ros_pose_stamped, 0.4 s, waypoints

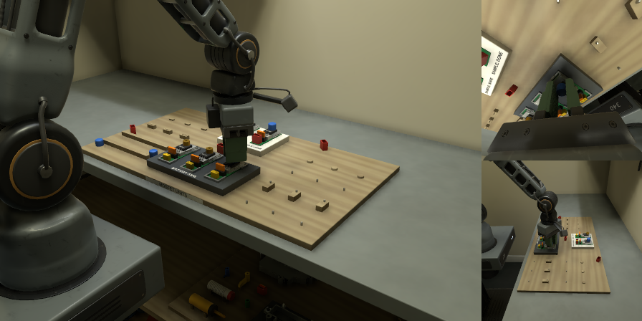R 421 -61 61, 1 0 -100, -68 -73 0, 17. Base. Camera -215 -549 426, 72 54 -43, 59 -81 -2
pose: {position: {x: 0.4214, y: -0.0608, z: 0.0610}, orientation: {x: -0.930, y: 0.367, z: -0.003, w: 0.000}}
gripper: {position: 0.0169}
base: {forward: 0.0000, left: 0.0000, turn_left: 0.000}

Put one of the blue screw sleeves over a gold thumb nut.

pose: {position: {x: 0.4212, y: -0.0608, z: 0.0600}, orientation: {x: -0.930, y: 0.367, z: -0.004, w: 0.000}}
gripper: {position: 0.0318}
